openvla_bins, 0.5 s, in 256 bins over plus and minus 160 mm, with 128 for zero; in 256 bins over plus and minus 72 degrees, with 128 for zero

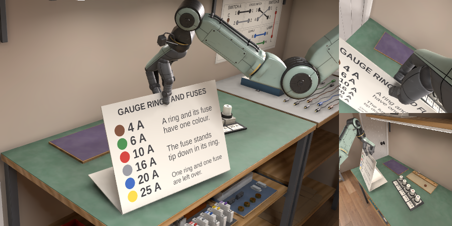R -20 -42 1278, 10 98 19, -67 -8 74, 0, tips 19 45 148, 24 61 149, 7 60 149, -13 51 68. Base. Camera 723, 8 -92 -38

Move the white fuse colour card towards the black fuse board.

103 133 152 128 128 128 0 128 128 128 128 128 128 128 128 128 128 128 128 128 128 128
